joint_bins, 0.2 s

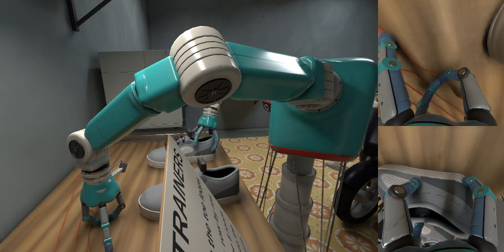R joints 92 8 -83 85 80 -58 -72, 369 172 54, 9 39 -92, -99 16 -3, 91, tips 0 -57 123, 59 0 124, 0 48 123, -54 0 123. L joints 85 79 -120 70 -60 56 -131, 459 586 0, 0 1 -100, -59 -81 -1, 0, tips 0 4 112, 95 0 109, 0 -5 111, -93 0 111. Torso joints 458. Base. Camera 100 817 364, 43 -85 -30, -89 -45 -3

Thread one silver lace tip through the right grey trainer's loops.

128 128 128 128 128 128 128 155 128 128 128 128 128 128 128 128 128 128 128 128 128 128 128 128 128 128 128 0 128 128 128 127 128 129 128 128 128 129 128 129 128 128 128 128
